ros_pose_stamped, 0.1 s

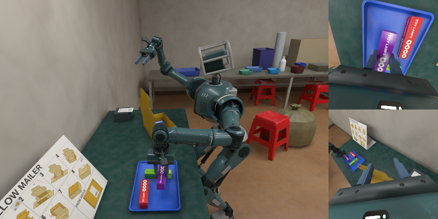R 479 -171 463, 66 49 -57, 60 -80 1, 58. L 492 464 84, 1 0 -100, 95 -30 1, 32. Base. Camera 611 1110 672, -20 -90 -39, -97 23 -4
right_pose: {position: {x: 0.4791, y: -0.1714, z: 0.4635}, orientation: {x: -0.839, y: -0.283, z: -0.442, w: 0.144}}
right_gripper: {position: 0.0578}
left_pose: {position: {x: 0.4922, y: 0.4637, z: 0.0836}, orientation: {x: 0.805, y: 0.593, z: 0.002, w: 0.003}}
left_gripper: {position: 0.0321}
base: {forward: 0.0000, left: 0.0000, turn_left: 0.000}

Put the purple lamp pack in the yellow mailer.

right_pose: {position: {x: 0.4791, y: -0.1713, z: 0.4636}, orientation: {x: -0.839, y: -0.283, z: -0.442, w: 0.144}}
left_pose: {position: {x: 0.4772, y: 0.4225, z: 0.1036}, orientation: {x: 0.828, y: 0.561, z: 0.002, w: 0.003}}
left_gripper: {position: 0.0298}
